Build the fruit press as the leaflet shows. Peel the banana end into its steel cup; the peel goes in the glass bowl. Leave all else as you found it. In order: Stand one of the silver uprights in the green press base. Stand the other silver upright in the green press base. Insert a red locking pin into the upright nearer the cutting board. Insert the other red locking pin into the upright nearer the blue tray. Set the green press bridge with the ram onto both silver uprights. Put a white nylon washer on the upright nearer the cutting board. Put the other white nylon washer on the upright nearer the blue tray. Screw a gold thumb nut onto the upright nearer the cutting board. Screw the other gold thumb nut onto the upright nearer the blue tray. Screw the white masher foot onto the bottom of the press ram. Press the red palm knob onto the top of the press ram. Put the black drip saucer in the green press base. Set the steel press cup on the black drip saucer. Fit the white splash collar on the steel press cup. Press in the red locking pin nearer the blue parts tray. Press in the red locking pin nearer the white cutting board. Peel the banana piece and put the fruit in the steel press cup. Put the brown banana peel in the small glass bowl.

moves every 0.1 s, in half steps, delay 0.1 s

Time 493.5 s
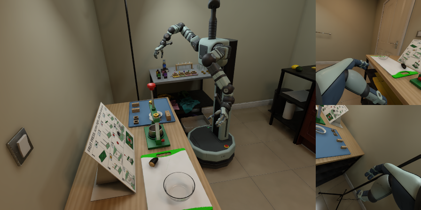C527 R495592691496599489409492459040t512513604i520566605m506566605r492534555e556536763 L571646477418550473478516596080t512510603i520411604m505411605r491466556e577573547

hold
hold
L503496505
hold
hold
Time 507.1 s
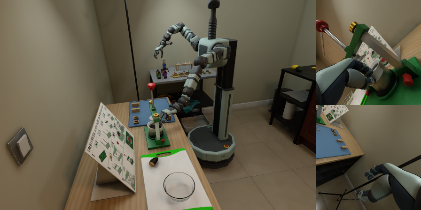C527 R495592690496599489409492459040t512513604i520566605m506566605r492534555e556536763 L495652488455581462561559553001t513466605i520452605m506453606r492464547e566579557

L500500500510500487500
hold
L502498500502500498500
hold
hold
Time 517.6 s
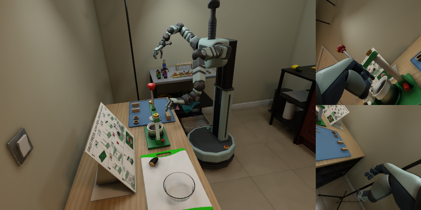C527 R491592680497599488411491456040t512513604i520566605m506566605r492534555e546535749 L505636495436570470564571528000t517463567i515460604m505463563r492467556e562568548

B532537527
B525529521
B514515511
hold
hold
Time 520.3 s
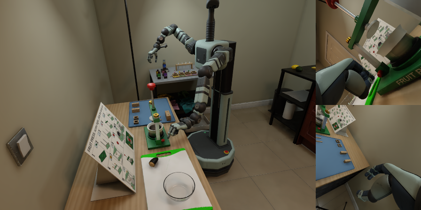C527 R481592652498599488414492450040t512513604i520566605m506566605r492534555e535536730 L505659462442571460559570540000t517463567i515460604m505463563r492467556e567587527

L488516500500498502500
L486518500
L486512500
hold
hold
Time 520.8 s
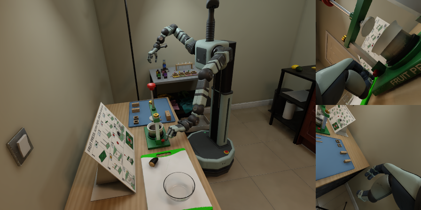C527 R481592652498599488414492450040t512513604i520566605m506566605r492534555e535536730 L501663462442571460558571540000t517463567i515460604m505463563r492467556e568593528

hold
hold
L502498500
L498498502
L494498501
L490498500
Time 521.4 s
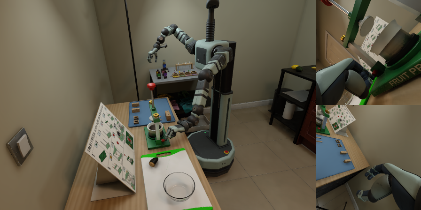C527 R481592652498599488414492450040t512513604i520566605m506566605r492534555e535536730 L501663462442571460558571540000t517463567i515460604m505463563r492467556e568594528

L492498501
hold
Li500498501
hold
Li499497501
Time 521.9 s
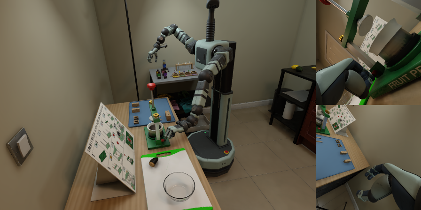C527 R481592652498599488414492450040t512513604i520566605m506566605r492534555e535536730 L500663461442571460558571540000t517463567i515463603m505463563r492467556e568595528

Li499496502
Li499495502
L498496502i499494502
hold
Li499493502
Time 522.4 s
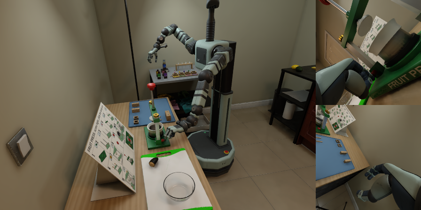C527 R481592652498599488414492450040t512513604i520566605m506566605r492534555e535536730 L500663461442571460558571540000t517463567i515464603m505463563r492467556e568595529

hold
Li498491503
hold
Rt500499500i500501500 Li498491503
Rt500495501i499506501m499492497
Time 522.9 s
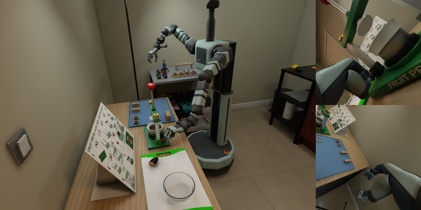C527 R481592652498599488414492450040t512513604i520566605m506566605r492534555e535536730 L500663461442571460558571540000t517463567i515463604m505463563r492467556e568595529

Rt500487501i496514501m498479485
Rt500481500i495519499m499473469 Li498490503
Rt500482498i494516497m501481464
Rm501492477
Rm501498490 Li498489503
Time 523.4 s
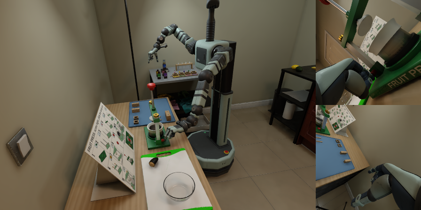C527 R481592652498599488414492450058t512492604i513587604m505537568r492534555e535535730 L500663461442571460558571540000t517463567i515462604m505463563r492467556e568595529

Rm500499495
Ri500501500 Li498488503
Li498488503
hold
hold
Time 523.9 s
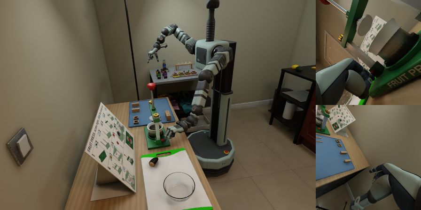C527 R481592652498599488414492450060t512490603i513589604m505536563r492534555e535535730 L500663461442571460558570540000t517463567i515462604m505463563r492467556e568595529

Li498487503
hold
hold
hold
Li498486503
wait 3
R523500508t501506502i500493502e502512512 L516482504i498485504
R546500515t501510502i500490502e508526526 L535464509
R565498522t500512501i500488501e511538534 L547436513i498488502
R573498525t500512500i500489500e511542534 L548418519i500503499
R571496525t500509500i500489500e512538530 L541410539503504494500i502512497
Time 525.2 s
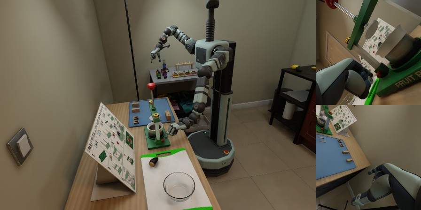C527 R493592655497599488414492450041t513502605i513576605m505536563r492534555e537543737 L507653464442571460558571540000t517463567i513448607m505463563r492467556e565578527

R558498521t500503500i500496500e509530522 L533418560506510487500i502511498
R533500511t500504500i500496500e502516510 L523426574509514483500
L518432582511514479500i500503499
R502500500 L515434585511514479500
Rt500499500 L517434588511514479500
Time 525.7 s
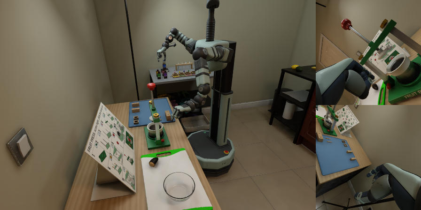C527 R500592658497599488414492450032t513508605i513569605m505536563r492534555e538547740 L513636480448580470570560539000t517463567i514460605m505463563r492467556e558553540

Rt500507499i500491499m500500499r500500499 L519436588511514479500
Rt500499500i499500500r499500500 L519436588511514479500
Rt500503500i500498500r499500500 L517436588511516479500i500501500
Rt500499500i500504500r500500501 L515438587511516479500
L517436588511514479500i500499500
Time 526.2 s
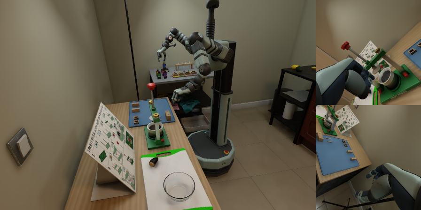C527 R500592658498599488414492450028t513511605i513566605m505536562r491534555e538547740 L517618505462591485585541534000t517463567i515460604m505463563r492467556e557534558

Rt500499500m500500501 L517438586511514479500i500499500
L517438586511514479500e530442583
L517438586511514479500i500499501e551434575
L518436584511514479500e571428565
L518438582511514479500e574436562
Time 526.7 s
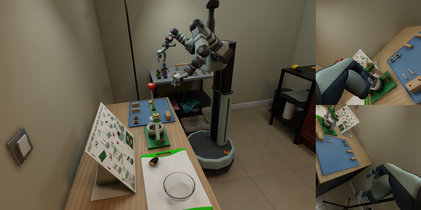C527 R500592658498599488414492450030t513510605i513568605m505536563r492534556e538547740 L520604526476597497593524528000t517463567i515461604m505463563r492467556e567517579

L517442577511512479500e570450557
L514450569509510483500e555468551
L508468542505508491500e530486531
L504488515503504496500
hold
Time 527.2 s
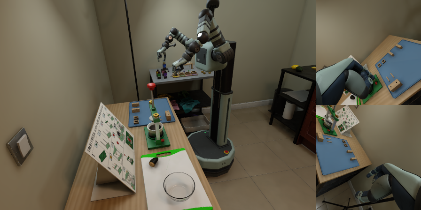C527 R500592659498599488414492450030t513510605i513568605m505536563r492534556e538547740 L523592543489599506598510520000t517463567i515460604m505463563r492467556e579509590

hold
hold
hold
R506496499
L504500499
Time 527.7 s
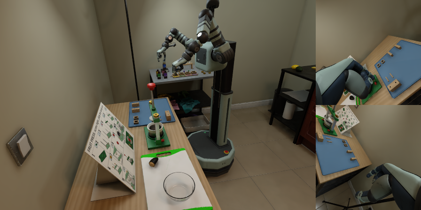C527 R500592658498599488414492450030t513510605i513568605m505536563r492534556e538547740 L523592542489599506598509520000t517463567i515460604m505463563r492467556e579509590

R505496497
hold
hold
hold
Le505496493
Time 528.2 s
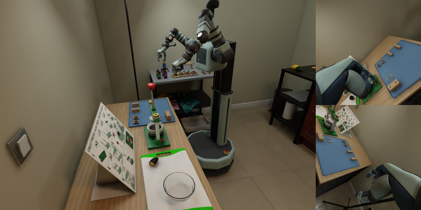C527 R500591658498599488414492450030t513510605i513568605m505536563r492534556e538546740 L523592542489599506598509520000t517463567i515460604m505463563r492467556e579509590

Le517490484
Le528484478
hold
hold
hold
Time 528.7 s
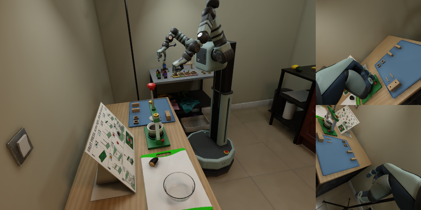C527 R501591658498599488414492450030t513510605i513568605m505536563r492534556e538546740 L523592542489599506598509520000t517463567i515460604m505463563r492467556e583507587

hold
B501501500
B502505501
B505511503
L503500494 B507518505
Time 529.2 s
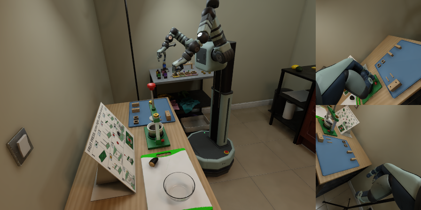C527 R500592655498599488414492449030t513510605i513568605m505536563r492534556e538546737 L523592540489599506597509520000t517463567i515460604m505463563r492467556e583507584

B510525506
B513531507
B515537508
B517542510
B519547511
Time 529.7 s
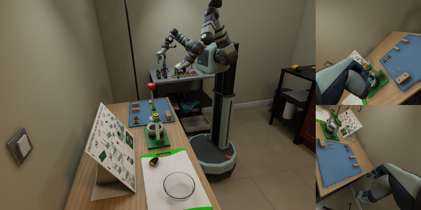C527 R500592634498599488415492447030t513510605i513568605m505536563r492534556e535546717 L526592519489599506597509523000t517463567i515460604m505463563r492467556e584507565

B521552512
B523556513
B524560514
B526563515
B527566515
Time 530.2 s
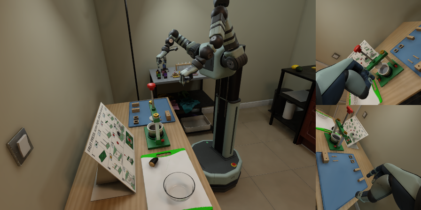C527 R500591592499599488418492443030t513510605i513568605m505536563r492534556e531546681 L532592479489599505596509528000t517463567i515460604m505463563r492467556e588507532

B528568516
B527569516
B528570516
B529571516
B529570516
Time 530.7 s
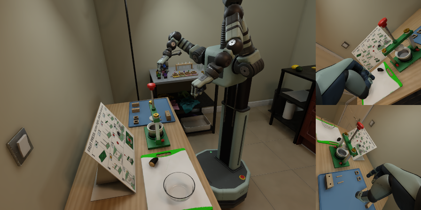C527 R502591551499599488422492439030t513510605i513568605m505536563r492534556e529546638 L541592440488599505594509533000t517463567i515460604m505463563r492467556e594507492

B527569516
B527568516
B526565516
B525562515
B524560514
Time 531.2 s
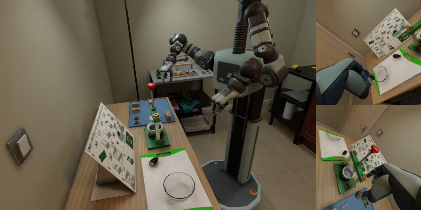C527 R508591507500599488425492434030t513510605i513568605m505536563r492534556e529546596 L552592398488599504592509538000t517463567i515460604m505463563r492467556e602507454

B523556513
B521551512
B519546511
B517541509
B514535508
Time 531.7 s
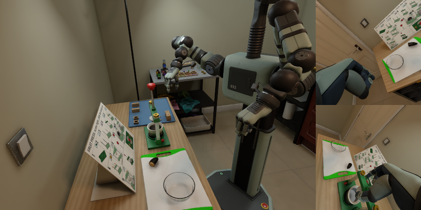C527 R513591475500599488428492431030t513510605i513568605m505536563r492534556e530546564 L562592368488599504590509542000t517463567i515460604m505463563r492467556e610507426

B512530507
B509523505
B507517504
B504510502
hold
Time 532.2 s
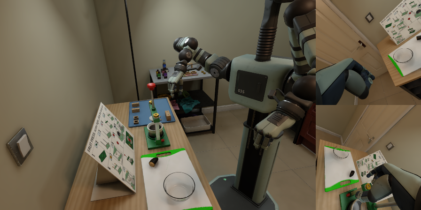C527 R516591461500599488429492430030t513510605i513568605m505536563r492534556e532546551 L567592355488599504589509544000t517463567i515460604m505463563r492467556e614507414

hold
hold
hold
hold
hold
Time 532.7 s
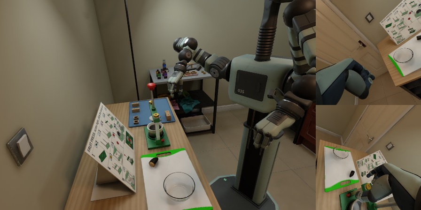C527 R516591462501599488429492430030t513510605i513568605m505536563r492534556e532546551 L566592356488599503589509544000t517463567i515460604m505463563r492467556e613507414

R489528480498516500500
R475558466496532497500
R464580454497544495500
R461584448497548495500
R462590446496548497500
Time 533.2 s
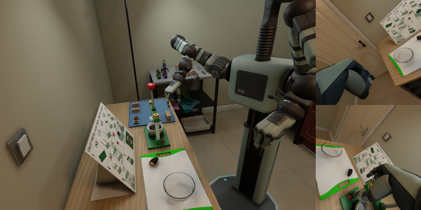C527 R508606453500599486412493452030t513510605i513568605m505536563r492534556e525538533 L566592356488599503589509544000t517463567i515460604m505463563r492467556e613507414

R462588446494548497500
R461586448494548497500e461514355
R461586450494548497500e471530358
R461588450494550497500e478546363
R459586449496550497500e489556373
